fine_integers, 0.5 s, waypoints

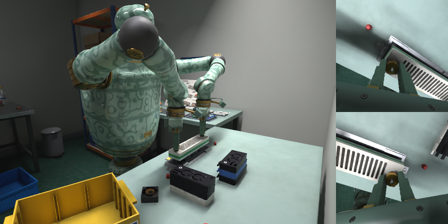R 339 -68 887, 0 0 -100, 43 -90 0, 24. L 371 134 889, 0 -1 -100, 19 -98 1, 24. Base. Camera 671 -682 1179, -50 84 -22, 86 51 -1
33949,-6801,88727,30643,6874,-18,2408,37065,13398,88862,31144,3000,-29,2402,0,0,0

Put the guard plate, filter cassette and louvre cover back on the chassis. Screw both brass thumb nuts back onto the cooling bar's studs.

33999,-6799,88793,29236,-11453,18,1209,37045,13425,88808,27520,-14982,103,1207,24,-18,2
